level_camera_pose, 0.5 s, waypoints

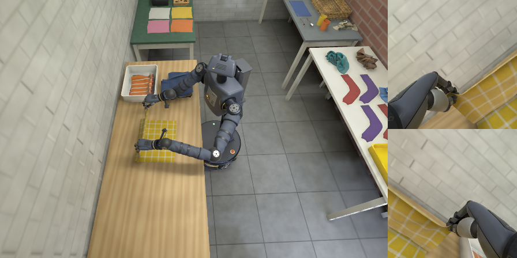R -360 1222 954, -52 86 -5, -85 -52 -7, 0, tips 11 47 124, 21 51 126, 2 54 127, -13 47 122, -28 49 109. L -365 1230 629, -51 86 6, 85 51 -10, 0, tips 14 -46 123, 24 -52 126, 5 -54 125, -13 -48 122, -28 -50 109. Base. Camera 1423, -1 85 53, 100 1 0
R410805489448586495415448493000t500500500i500500500m500500500r500500500l500500500 L409808407449586506585551490000t500500500i500500500m500500500r500500500l500500500 B500500500

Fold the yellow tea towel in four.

R416810489447585496416447493000t505516494i499488495m502491496r500501500l500501500 L415812408447585506584553490000t504476488i495516492m500508496r500501500l500499500
